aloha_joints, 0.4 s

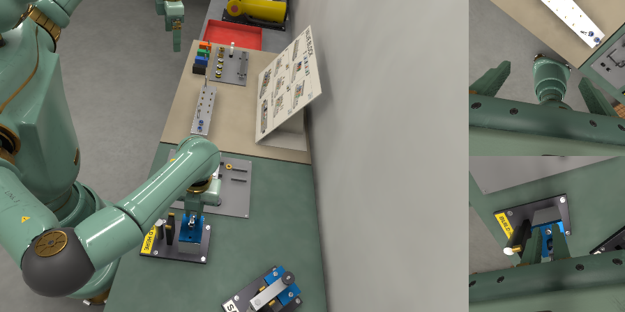R joints 117 52 -107 104 -116 105 -59, 495 -284 973, -1 -6 -100, 97 -26 0, 17. L joints 137 46 -103 100 161 -124 106, 466 240 1146, 0 0 -100, 17 -98 0, 110. Torso joints 276. Base. Camera 447 -652 1653, 20 61 -76, 98 -16 13
[2.394, 0.811, -1.796, 1.739, 2.808, -2.171, 1.854, 1.00, 2.041, 0.909, -1.875, 1.809, -2.021, 1.837, -1.021, 0.15, 0.276, 0.000, 0.000, 0.000]

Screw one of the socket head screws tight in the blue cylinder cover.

[2.394, 0.810, -1.796, 1.739, 2.808, -2.171, 1.854, 1.00, 2.066, 0.913, -1.927, 1.809, -1.988, 1.791, -1.547, 0.00, 0.276, 0.000, 0.000, 0.000]
